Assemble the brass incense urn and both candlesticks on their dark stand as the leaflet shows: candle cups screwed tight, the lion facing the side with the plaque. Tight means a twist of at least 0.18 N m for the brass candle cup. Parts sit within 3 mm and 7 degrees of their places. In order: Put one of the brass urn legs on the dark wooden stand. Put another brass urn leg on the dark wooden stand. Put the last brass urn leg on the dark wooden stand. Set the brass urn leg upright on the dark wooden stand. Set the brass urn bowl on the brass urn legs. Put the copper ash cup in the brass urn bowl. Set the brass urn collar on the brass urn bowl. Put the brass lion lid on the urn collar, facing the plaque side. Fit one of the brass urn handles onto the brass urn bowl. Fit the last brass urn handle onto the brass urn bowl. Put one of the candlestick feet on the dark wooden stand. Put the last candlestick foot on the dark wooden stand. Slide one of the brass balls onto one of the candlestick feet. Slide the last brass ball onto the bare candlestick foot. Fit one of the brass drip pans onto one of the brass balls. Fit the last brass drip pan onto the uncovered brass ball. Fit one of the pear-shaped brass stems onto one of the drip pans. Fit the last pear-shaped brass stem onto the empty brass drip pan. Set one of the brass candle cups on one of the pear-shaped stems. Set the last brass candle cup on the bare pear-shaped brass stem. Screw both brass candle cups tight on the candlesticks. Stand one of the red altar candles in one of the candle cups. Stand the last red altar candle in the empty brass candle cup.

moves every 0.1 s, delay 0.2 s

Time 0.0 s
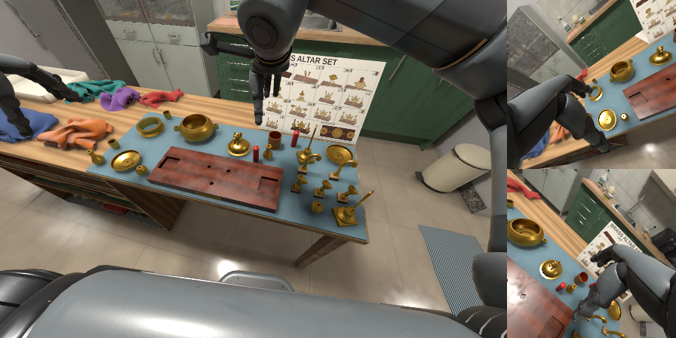C553 R504558345500600500511500599096t517487622i529606624m506607625r482607621e587526297 L393553328500600499488499401096t517513622i529394623m506393625r482393621e374565241

hold
R500499500 L500499500
R500495500e500495500 L500495500e500495500
R500490500e500490500 L500491500e500490500
R500486500e500486500 L500486499e500486499
R500483499e500483500 L500482499e500483500
R500478499e500480500 L500478500e500480501
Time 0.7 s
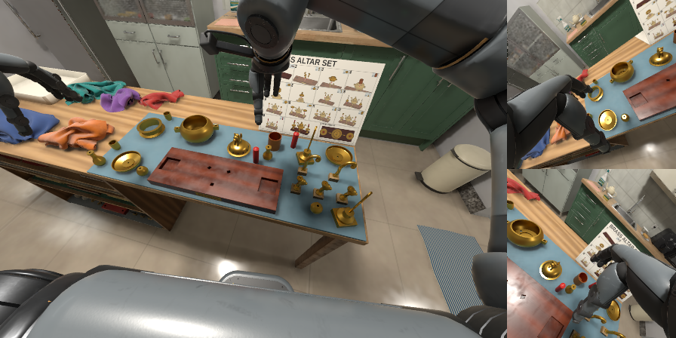C553 R504558345500600500511500599096t517487622i529606624m506607625r482607621e587525297 L393553328500600499488499401096t517513622i529394623m506393625r482393621e374564241

R500475500e500477500 L501475500e500477502
R500475500e500477500 L501475500e500476501
R501476500e500477500 L500476500e500477500
R501477500e500477500 L500477500e500477500
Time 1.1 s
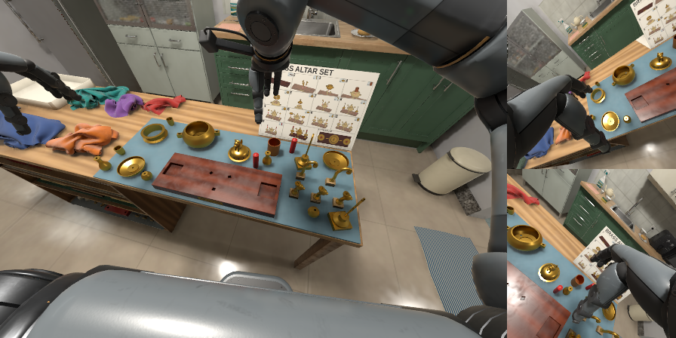C553 R504557345500600500511500599096t517487622i529606624m506607625r482607621e587526297 L393552328500600499488499401096t517513622i529394623m506393625r482393621e373565242

R500478500e500477500 L500478500e500478500
R500478500e500478500 L500478500e500478500
R500478500e500479500 L500478500e500479500
R500478500e500479500 L500478500e500478500
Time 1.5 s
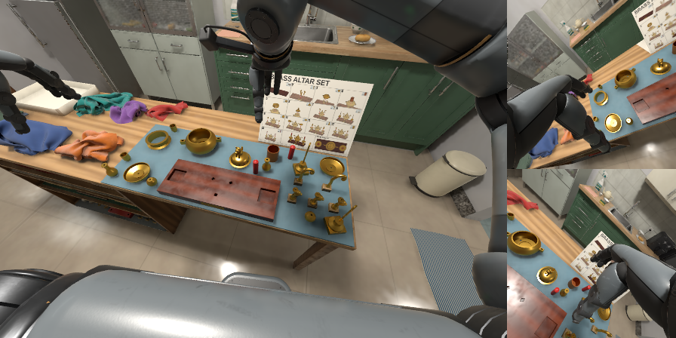C553 R504557345500600500511500599096t517487622i529606624m506607625r482607621e587524297 L393552328500600499488499401096t517513622i529394623m506393625r482393621e373563242

R500478500e500478500 L500478500e500478500
R500478500e500478500 L500478499e500478500
R500479500e500479500 L500479499e500479499
R500479499e500479500 L501479500e500479500
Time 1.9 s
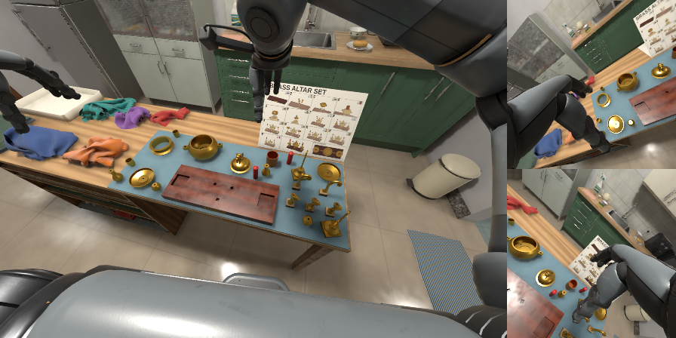C553 R504557345500600500511500599096t517487622i529606624m506607625r482607621e587524297 L393551328500600499488499401096t517513622i529394623m506393625r482393621e373563242

R500479499e500479500 L501479500e500479500
R500480500e500479500 L500480500e500480500
R500480500e500480500 L500480500e500480500
R500480500e500480500 L500480500e500480500
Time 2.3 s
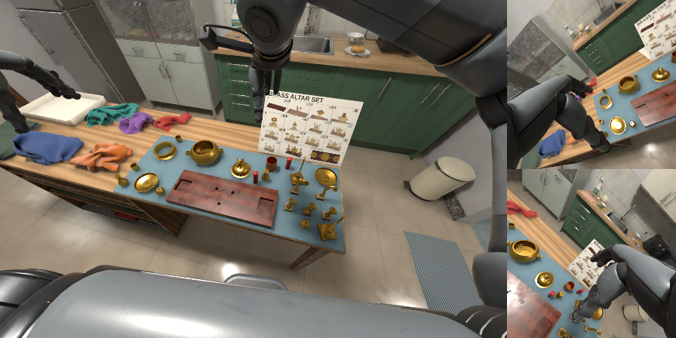C553 R504557345500600500511500599096t517487622i529606624m506607625r482607621e587524297 L393551328500600499488499401096t517513622i529394623m506393625r482393621e373563242

R500480500e500480500 L500480500e500480500
R501479500e500480500 L500479500e500480500
R501479500e500480500 L500479500e500480500
R500481500e500480500 L500480500e500480499
